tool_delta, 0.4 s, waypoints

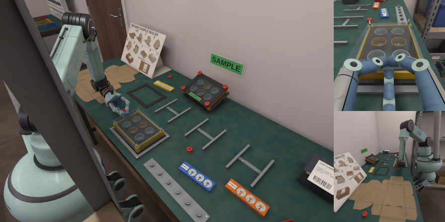R -231 624 714, 64 29 -71, -73 51 -45, 1, tips 0 -10 143, 6 -1 141, -9 4 144. Base. Camera 694, -2 65 76, 100 4 0

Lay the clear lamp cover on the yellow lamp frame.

R500498494493490499499t500503498i496499498m505497497 B500500500
